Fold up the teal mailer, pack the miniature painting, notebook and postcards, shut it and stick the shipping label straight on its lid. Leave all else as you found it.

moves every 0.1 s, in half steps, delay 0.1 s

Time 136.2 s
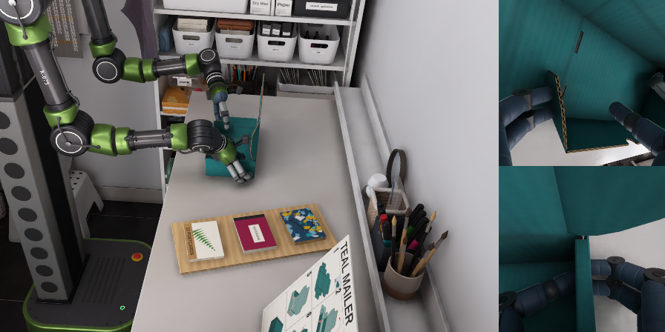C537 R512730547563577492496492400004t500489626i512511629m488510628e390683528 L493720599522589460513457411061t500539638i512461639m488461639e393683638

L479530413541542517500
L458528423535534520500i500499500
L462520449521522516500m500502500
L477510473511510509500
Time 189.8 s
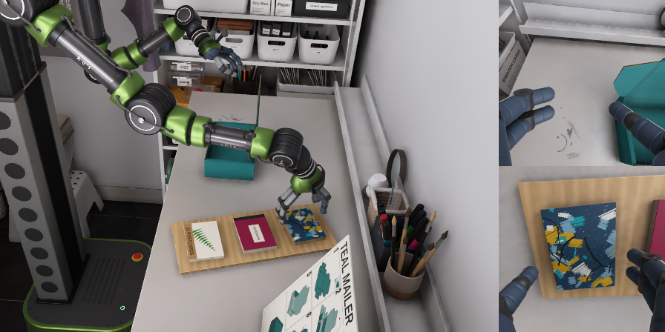C537 R547720493500600500404500471105t500439645i512560647m488561647e447651510 L500680631578562493492500400060t500539638i512462639m488462638e381684638

R496538498
R496522501
R497510503
Rm500499500
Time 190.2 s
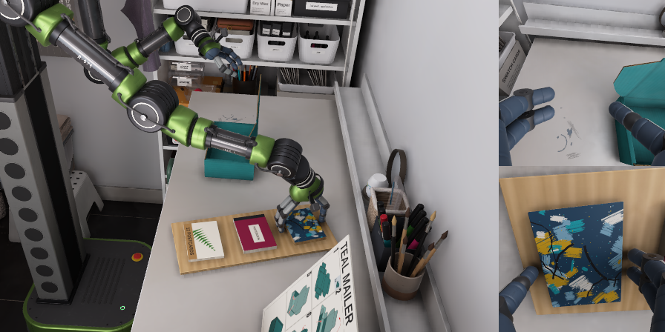C537 R547725493499600500404499472105t500439645i512561647m488561647e449649509 L500680631578562493492500400060t500539638i512462639m488462638e381684638

Rt500505500i500495500m500496500
Rt500513500i500488500m500488500
Ri500487500m500487500
Rt500514501i500486501m500486501
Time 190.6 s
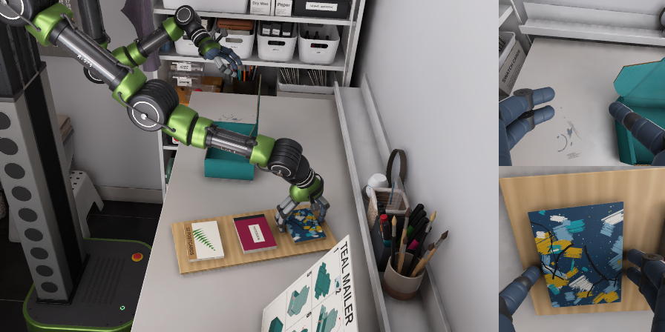C537 R547725493499600500404499472097t500444645i512558646m488558646e450648509 L500680631578562493492500400060t500539638i512462639m488462638e381684638

Rt500507501i500488501m500488501
Rt500501501i500493501m500493501
Rt500504501i500497501m500497501
Rt500512500i500492501m500492501
Rt500519499i500486501m500486501
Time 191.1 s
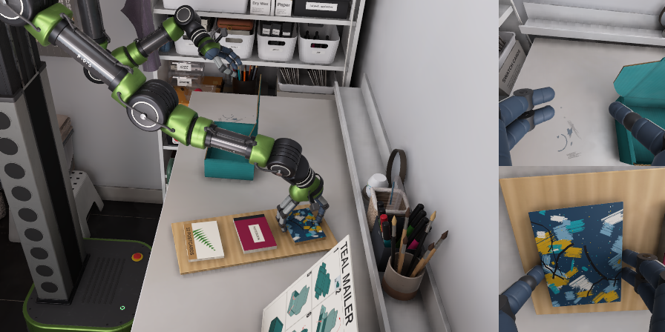C537 R547725493500600500404500472088t500448646i512553646m488553646e449648509 L499680631578562493492500400060t500539638i512462639m488462638e381684638

Rt500521498i500483500m500483500
Ri500482500m500482500
Ri500481500m500481500
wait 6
R496504501
R496484501
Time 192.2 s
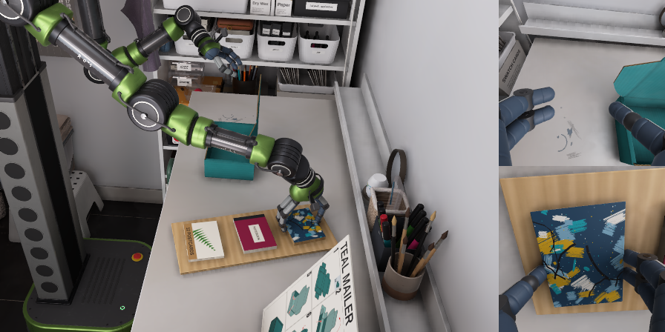C537 R547725493499600500404499472085t500452645i512553646m488554646e450648509 L500680631578562493492500400060t500539638i512462639m488462638e381684638

R496460501
R496424501
R496406501
R494424502
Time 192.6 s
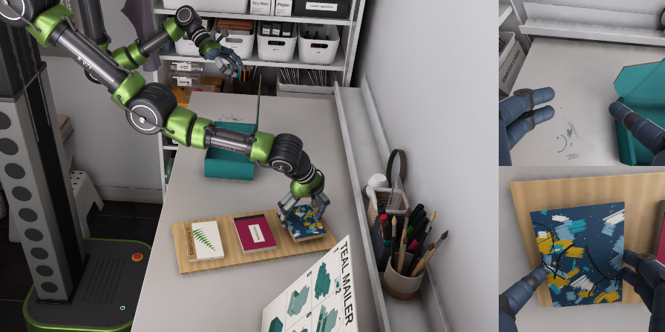C537 R547720493500600500404500472084t500451645i512552647m488553646e447651510 L500680630578562493492500400060t500539638i512462639m488462638e381684638

hold
hold
hold
hold
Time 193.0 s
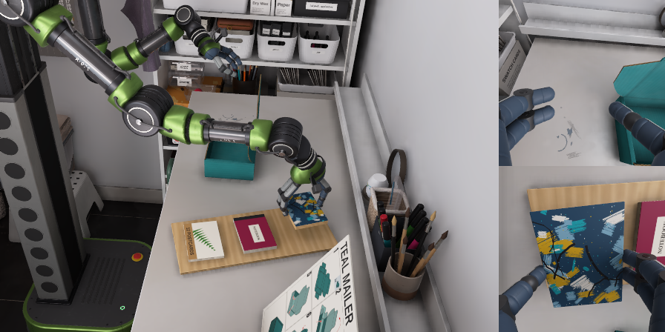C537 R547711493500600500404500472084t500451645i512552647m488553646e446652510 L499680631578562493492500400060t500539638i512462639m488462638e381684638

R456494519496474495500
R412490538492450491500
R375488554488432489500
R368486558487428488500
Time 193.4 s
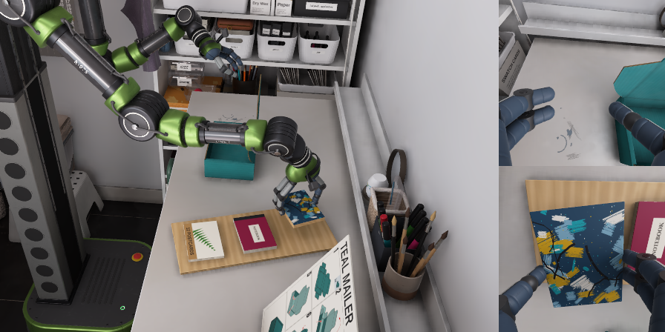C537 R542711496502600498408501460084t500451645i512552647m488553646e440659511 L500680630578562493492500400060t500539638i512462639m488462638e381684638

R366488559487426488500
R368490558488426489500
R371490558488426489500
R372490556488426489500
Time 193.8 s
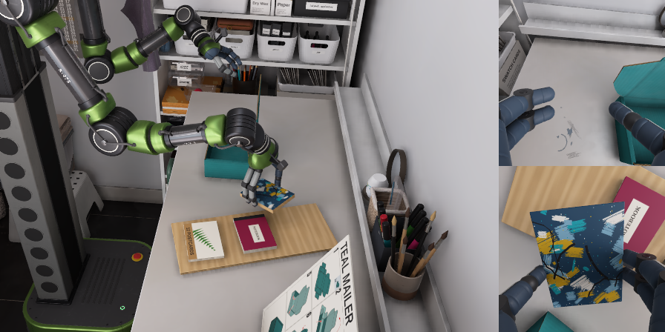C537 R519708505512599493433503425084t500451645i512552647m488553646e419674517 L499680631578562493492500400060t500539638i512462639m488462638e381684638

R376490561488426489500
R386490566489428491500
R406492578493440498500
R430494591497456505500
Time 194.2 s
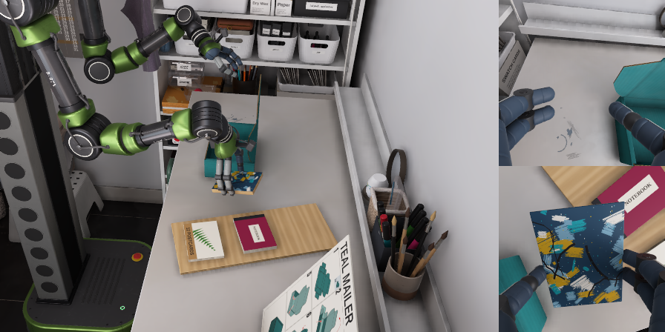C537 R498707516523597493471499404084t500451645i512552647m488553646e401681522 L500680631578562493492500400060t500539638i512462639m488462638e381684638

R462496609501474517500
R486496622505488525500
R504496631506496529500
R512498634506500529500
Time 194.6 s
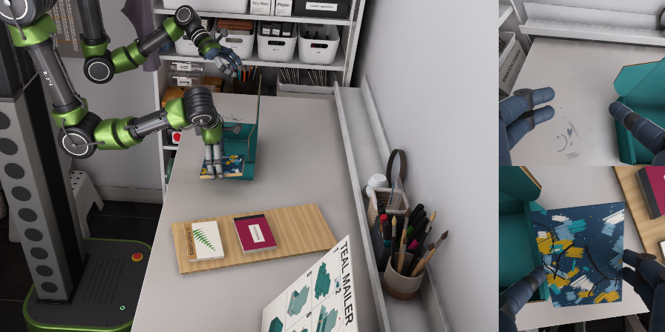C537 R490706533517598496491498400084t500451645i512552647m488553646e398682525 L500680631578562493492500400060t500539638i512462639m488462638e381684638

R513500636505500525500
R513502636506500519500
R512508634
R513518626
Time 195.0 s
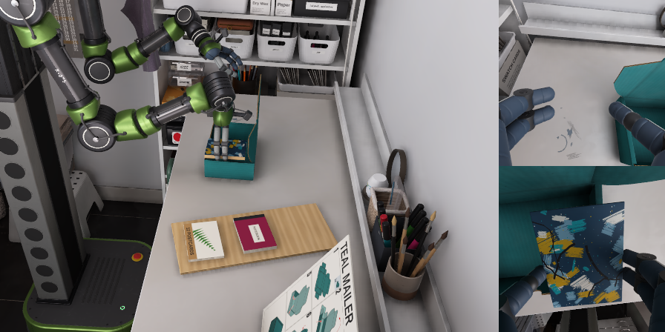C537 R492706557502600499492499400084t500451645i512552647m488553646e408679531 L500680631578562493492500400060t500539638i512462639m488462638e381684638

R510540592
R510560555
R507576520
R507582505
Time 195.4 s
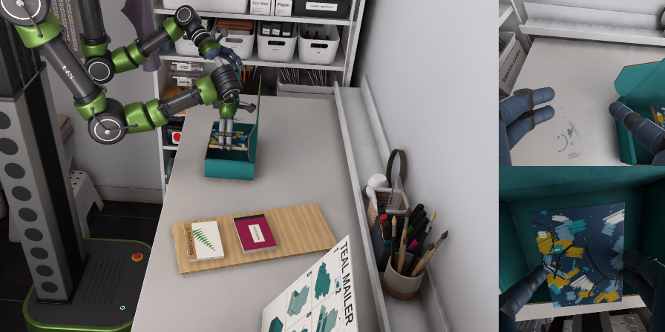C537 R494712574500600499492499400084t500451645i512552647m488553646e412677536 L500680631578562493492500400060t500539638i512462639m488462638e381684638

R506570498
R505552496t500514500i500487500m500487500
R502528499t500505500i500496500m500496500
R499512498t500499500i500501500m500501500
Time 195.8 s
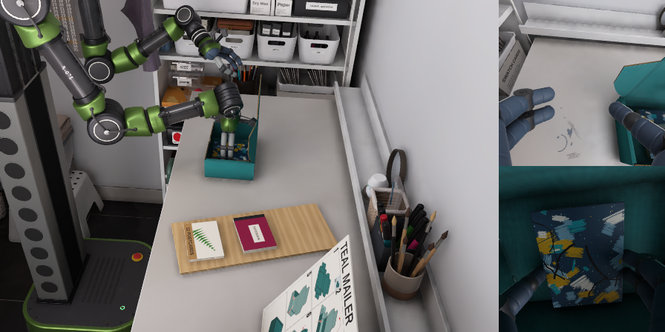C537 R496725575500600500492500400084t500451645i512552647m488553646e411678536 L500680631578562493492500400060t500539638i512462639m488462638e381684638

Rt500498500i500502500m500502500
R499500498t500497500i500503500m500503500
Rt500496500i500504500m500504500
Rt500490500i500509500m500509500
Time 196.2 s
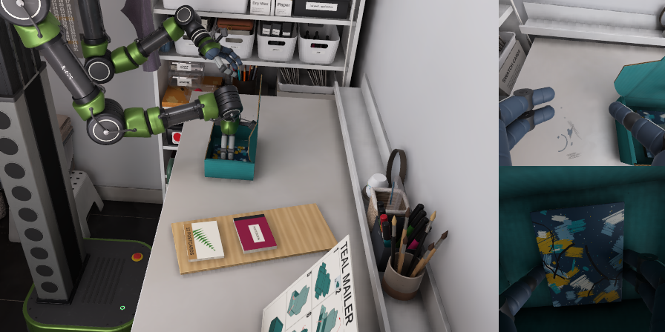C537 R496727575500600500492500400089t500448645i512554646m488555646e411678536 L500680631578562493492500400060t500539638i512462639m488462638e381684638

Rt500492500i500509500m500509500
Rt500495500i500508500m500504500
Ri500505500m500498500
Ri500501500m500496500
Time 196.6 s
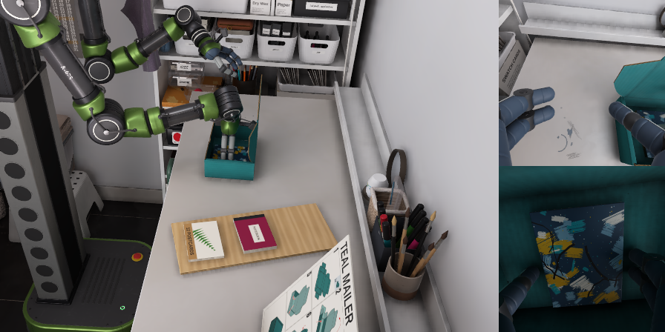C537 R496727575500600500492500400107t500440645i512564647m488563647e411678536 L500680631578562493492500400060t500539638i512462639m488462638e381684638

Ri500495500m500495500
Ri500493500
Ri500495500m500497500
hold
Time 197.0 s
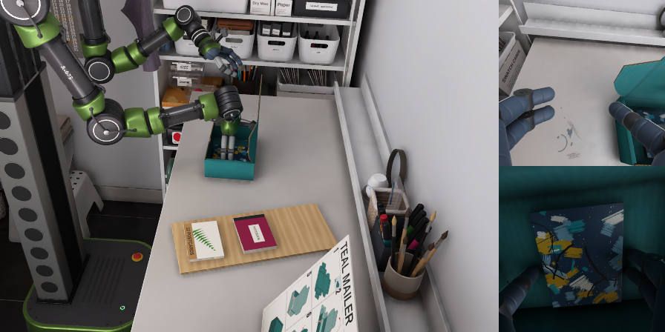C537 R496727575500600500492500400103t500439645i512560646m488559646e411678536 L500680631578562493492500400060t500539638i512462639m488462638e381684638

hold
hold
Rm500498501
Rm500499501
hold
R497500500
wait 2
R492454499
R486410496m500500501
R483386486m500501500
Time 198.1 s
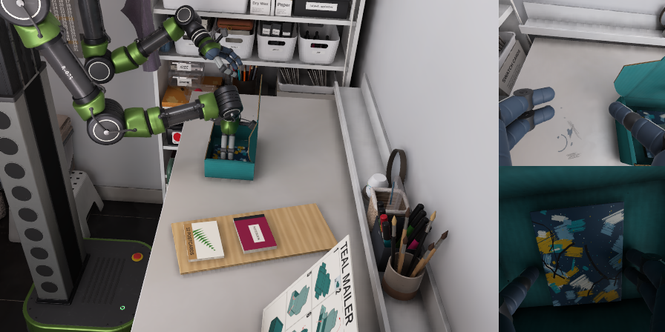C537 R496725575500600500492500400102t500439645i512559647m488558647e411678536 L500680631578562493492500400060t500539638i512462639m488462638e381684638

R481396466
R483430431m500501499
R484462395
R486486373499500496500
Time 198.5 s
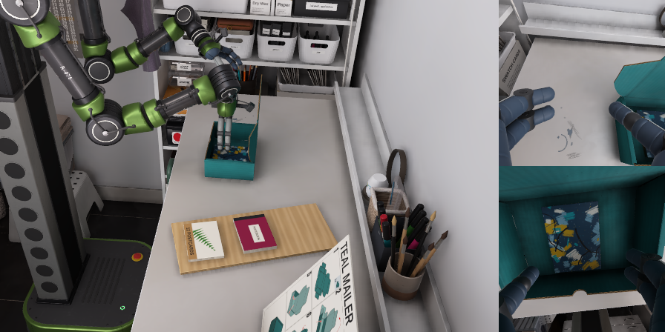C537 R493708570501600500492500400102t500439645i512559647m488559647e410678535 L500680631578562493492499400060t500539638i512462639m488462638e381684638

R485494365498500491500
R484498364495500485500
R485500365496500483500
R492502367494500481500
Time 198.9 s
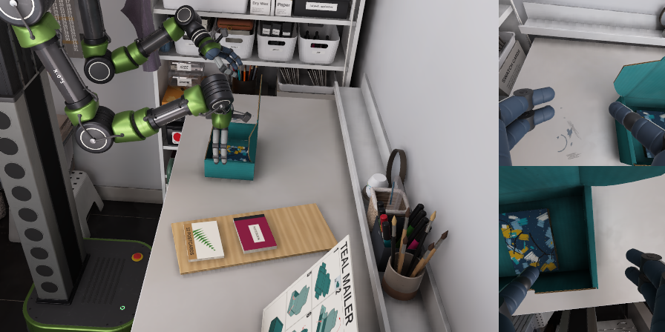C537 R491706547505600500492500400103t500439645i512559647m488559646e405680528 L500680631578562493492500400060t500539638i512462639m488462638e381684638

R503504371496506483500
R520508375498534491500
R537512379503568500500
R553516384506590508500
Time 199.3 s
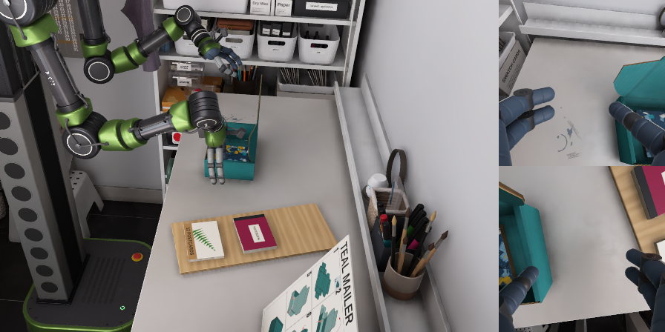C537 R491707525515599498486500401103t500439645i512559647m488559646e401681523 L500680631578562493492500400060t500539638i512462639m488462638e381684638

R564520387509600511500
R571522387509602511500
R574522387509604508500
R576522388509604508500
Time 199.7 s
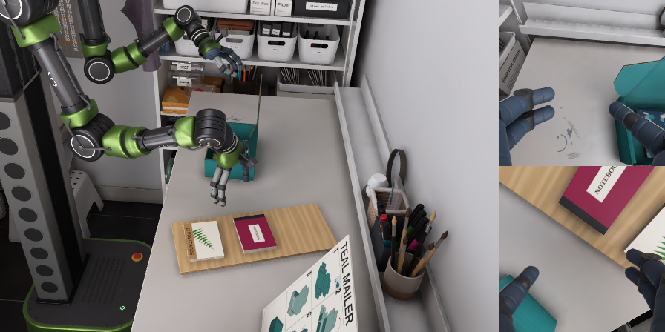C537 R502710504507600496436502424103t500439645i512559647m488559646e407679518 L500680631578562493492500400060t500539638i512462639m488462638e381684638

R571520395509598508500
R550512429505570506500
R525504465
hold
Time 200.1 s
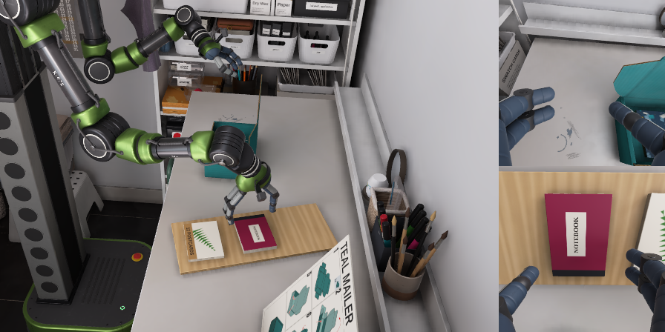C537 R513714486499600501405500470103t500439645i512559647m488559646e417674512 L500680630578562493492500400060t500539638i512462639m488462638e381684638

hold
hold
R498498501
hold
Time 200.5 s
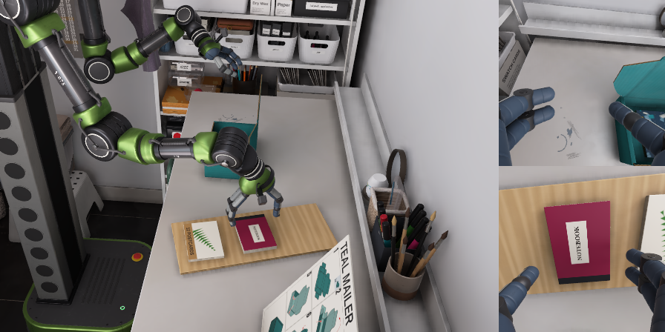C537 R514714485499600500403500475103t500439645i512559647m488559646e418673512 L500680631578562493492500400060t500539638i512462639m488462638e381684638

R499516498
R497544500500502500500
R494564500
R494564500
